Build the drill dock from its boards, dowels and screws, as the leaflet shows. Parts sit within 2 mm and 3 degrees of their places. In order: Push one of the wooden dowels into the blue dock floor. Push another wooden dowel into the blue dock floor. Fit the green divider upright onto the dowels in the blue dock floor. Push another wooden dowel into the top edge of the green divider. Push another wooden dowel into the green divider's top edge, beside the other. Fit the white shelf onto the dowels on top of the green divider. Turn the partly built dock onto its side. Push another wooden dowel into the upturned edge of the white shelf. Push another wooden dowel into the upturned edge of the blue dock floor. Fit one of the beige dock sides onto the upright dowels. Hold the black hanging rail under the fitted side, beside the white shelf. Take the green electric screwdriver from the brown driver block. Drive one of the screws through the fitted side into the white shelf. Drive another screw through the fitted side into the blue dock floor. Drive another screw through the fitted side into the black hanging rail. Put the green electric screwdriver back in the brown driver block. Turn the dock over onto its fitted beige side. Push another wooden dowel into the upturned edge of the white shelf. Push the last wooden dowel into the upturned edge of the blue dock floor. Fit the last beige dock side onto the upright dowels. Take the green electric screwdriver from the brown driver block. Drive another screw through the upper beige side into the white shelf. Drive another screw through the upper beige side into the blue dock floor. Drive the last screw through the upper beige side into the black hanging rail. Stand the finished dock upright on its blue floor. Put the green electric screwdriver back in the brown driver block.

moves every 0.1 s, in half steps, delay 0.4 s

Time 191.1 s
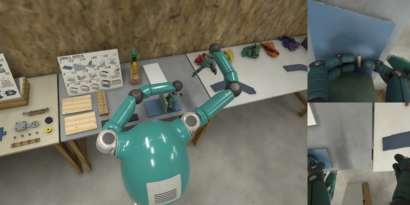C554 R609755506499600499596502527126t500412638i512587638m488587639e631714436 L549803463489599494545500411018t500518630i512483629m488484630e488738434

hold
Lt500495500
Lt500496500i500504501m500505500
Lt500497500i500504501m500505500
Lt500497500i500504501
Lt500496500i500504501m500505500
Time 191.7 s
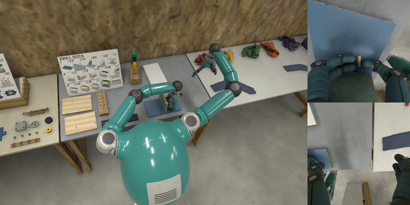C554 R609755506499600499596502527126t500412638i512587638m488587639e631714436 L549803463489599494545500411011t500515630i512486630m488487630e488738434

Lt500500499i500499501m500501500
Lt500498498i500500499m500502499
Li500501499m500502498
L500502500t500496498i500502499m500503498
hold
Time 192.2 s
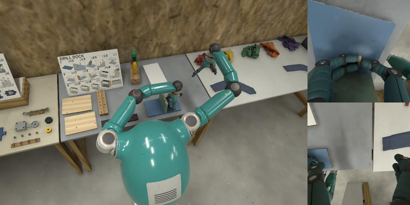C554 R609755506499600499596502527126t500412638i512587638m488587639e631714436 L549803463489599494545500411003t500511630i512491630m488491631e488738434

Lt500497499i500502500
hold
hold
hold
hold
